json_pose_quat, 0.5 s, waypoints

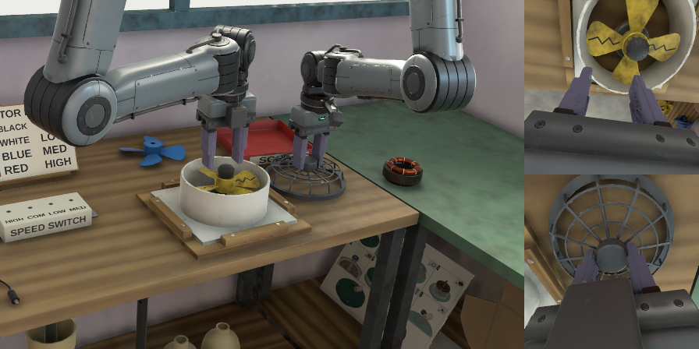R 246 -278 56, 0 0 -100, 0 -100 0, 40. L 166 -4 144, 2 -3 -100, -6 -100 3, 50. Base. Camera -850 676 696, 72 -55 -43, -56 -82 11
{"right": {"position": [0.246, -0.278, 0.056], "rotation": [0.000, 1.000, 0.000, -0.001], "gripper": 0.040}, "left": {"position": [0.166, -0.004, 0.144], "rotation": [0.016, 0.999, -0.032, 0.012], "gripper": 0.050}, "base": [0.000, 0.000, 0.000]}

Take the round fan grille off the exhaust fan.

{"right": {"position": [0.247, -0.278, 0.051], "rotation": [0.000, 1.000, 0.000, 0.000], "gripper": 0.030}, "left": {"position": [0.194, -0.032, 0.143], "rotation": [0.002, 0.875, -0.484, 0.003]}}
